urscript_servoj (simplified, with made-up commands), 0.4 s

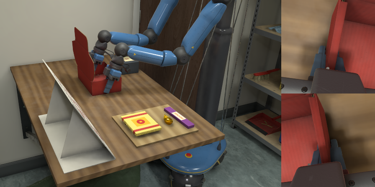R joints -9 23 81 -3 -82 8, 650 -137 24, 38 1 -92, 2 -100 0, 13. L joints -13 23 81 -6 -82 15, 641 103 22, 38 1 -93, 3 -100 0, 13. Torso joints 645. Base. Camera 1134 1491 738, -40 -80 -44, -90 42 5
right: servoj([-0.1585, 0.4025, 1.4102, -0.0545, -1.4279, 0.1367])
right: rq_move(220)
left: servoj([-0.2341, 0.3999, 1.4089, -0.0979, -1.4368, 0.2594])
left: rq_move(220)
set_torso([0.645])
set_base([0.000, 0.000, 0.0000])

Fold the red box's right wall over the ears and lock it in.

right: servoj([-0.1561, 0.4150, 1.3998, -0.0511, -1.4413, 0.1345])
right: rq_move(247)
left: servoj([-0.2332, 0.3943, 1.3785, -0.0982, -1.4039, 0.2635])
left: rq_move(246)
set_base([0.000, 0.000, -0.0002])
